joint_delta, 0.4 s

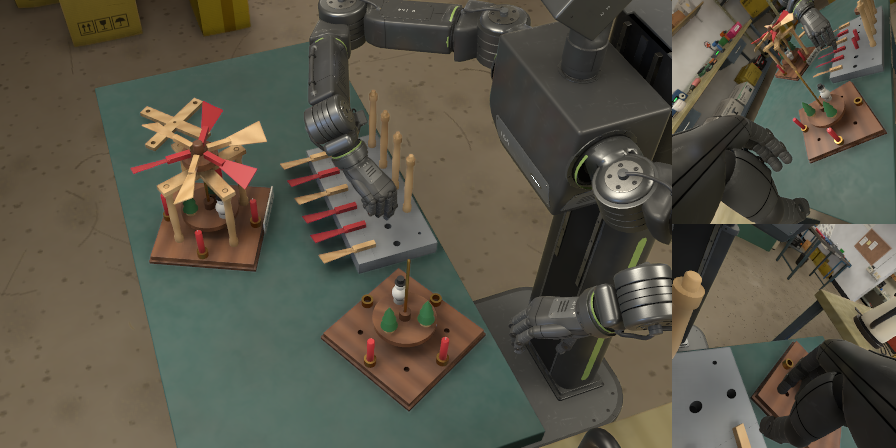R joints 85 42 -87 113 117 -68 -57, 377 -49 130, 0 2 -100, -54 84 1, 15, tips 13 20 105, 13 59 106, 5 37 62, -8 34 56, -18 33 50. L joints 64 123 -50 129 134 -64 -38, 295 372 264, 0 0 -100, -71 70 -1, 36, tips 12 -15 104, 18 -63 105, 3 -64 105, -10 -64 102, -23 -66 92. Torso joints 664. Base. Camera 764 866 1233, -21 -62 -75, -94 33 -1

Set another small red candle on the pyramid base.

R456649491587494472397499t500500500i500500500m500500499r500500500l500500500 L499499500500499500500501t500500500i500500500m500500500r500499500 B500500500
